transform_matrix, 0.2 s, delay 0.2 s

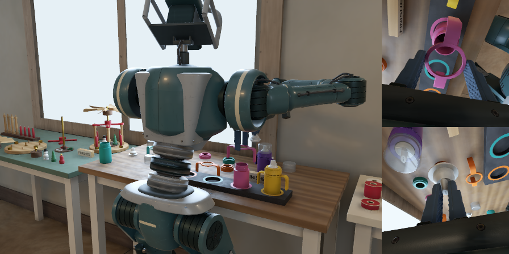R 419 -98 200, 4 44 -90, -100 8 -1, 10. L 257 -106 179, 1 -1 -100, -100 0 -1, 58. Base. Camera -850 -575 483, 83 52 -19, 53 -85 0
right matrix: -0.065 -0.997 0.039 0.419 -0.896 0.075 0.438 -0.098 -0.440 -0.007 -0.898 0.200; gripper: 0.010
left matrix: 0.004 -1.000 0.009 0.257 -1.000 -0.004 -0.007 -0.106 0.007 -0.009 -1.000 0.179; gripper: 0.058
base: 0.000 0.000 0.000

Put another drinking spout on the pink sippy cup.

right matrix: -0.064 -0.997 0.039 0.419 -0.896 0.075 0.438 -0.098 -0.440 -0.007 -0.898 0.200; gripper: 0.007
left matrix: 0.004 -1.000 0.009 0.257 -1.000 -0.004 -0.007 -0.108 0.007 -0.009 -1.000 0.132; gripper: 0.052
